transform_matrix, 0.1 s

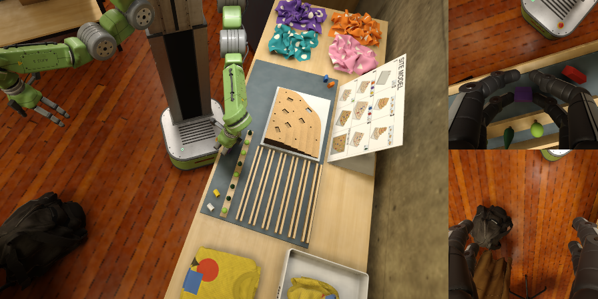R 268 -550 222, 0 0 -100, 54 84 0, 126, tips 18 -74 147, 18 74 147, -18 74 147, -18 -74 147. L 487 57 51, -13 -10 -99, -59 81 0, 10, tips 18 15 144, 18 -12 144, -18 -19 146, -18 20 146. Base. Camera 943 -100 1028, -41 14 -90, 29 96 1
right matrix: -0.844 0.537 -0.004 0.268 0.537 0.844 0.000 -0.550 0.003 -0.002 -1.000 0.222; gripper: 0.126; thumb: 0.018 -0.074 0.147; index: 0.018 0.074 0.147; middle: -0.018 0.074 0.147; ring: -0.018 -0.074 0.147
left matrix: -0.794 -0.592 -0.135 0.487 -0.583 0.806 -0.104 0.057 0.170 -0.004 -0.985 0.051; gripper: 0.010; thumb: 0.018 0.015 0.144; index: 0.018 -0.012 0.144; middle: -0.018 -0.019 0.146; ring: -0.018 0.020 0.146
base: 0.000 0.000 0.000

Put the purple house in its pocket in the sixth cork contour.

right matrix: -0.844 0.537 -0.003 0.268 0.537 0.844 0.000 -0.550 0.003 -0.002 -1.000 0.222
left matrix: -0.737 -0.667 -0.108 0.487 -0.657 0.745 -0.114 0.078 0.157 -0.013 -0.988 0.074; gripper: 0.022; thumb: 0.018 0.019 0.146; index: 0.018 -0.019 0.146; middle: -0.018 -0.019 0.147; ring: -0.018 0.019 0.146
